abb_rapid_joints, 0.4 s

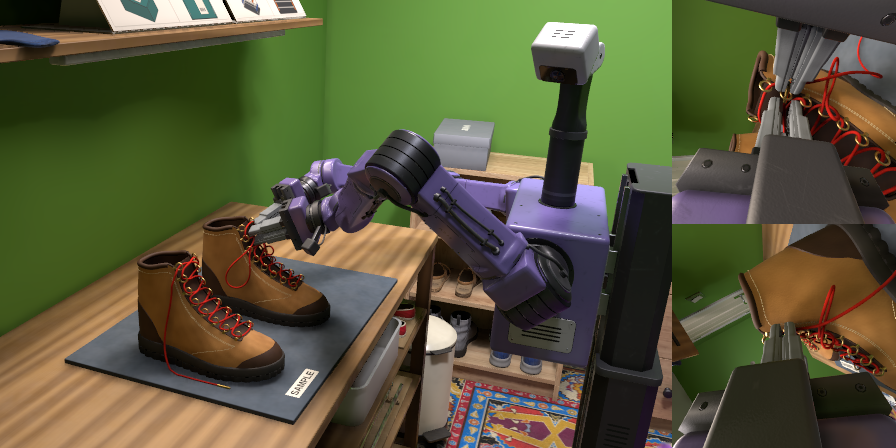R joints 82 31 107 87 -73 -39 96, 641 47 183, 44 82 -36, -34 -22 -92, 4. L joints 137 17 46 110 -111 -73 57, 625 87 178, 92 12 -36, -33 -23 -92, 12. Torso joints 603. Base. Camera 58 1267 671, 30 -89 -34, -94 -33 4
T_ROB_R: MoveAbsJ [81.6,31.1,106.8,86.5,-73.5,-39.4,96.0], vmax, fine, tool0;
T_ROB_R: g_MoveTo 3.8;
T_ROB_L: MoveAbsJ [137.1,17.3,46.1,110.2,-110.6,-73.0,57.4], vmax, fine, tool0;
T_ROB_L: g_MoveTo 12.0;
Set_torso [603.4];
Set_base [0.0,0.0,0.0];

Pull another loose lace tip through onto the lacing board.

T_ROB_R: MoveAbsJ [82.5,34.3,107.0,87.0,-69.1,-42.5,96.2], vmax, fine, tool0;
T_ROB_R: g_MoveTo 6.0;
T_ROB_L: MoveAbsJ [138.2,18.6,46.3,111.8,-110.8,-72.6,56.2], vmax, fine, tool0;
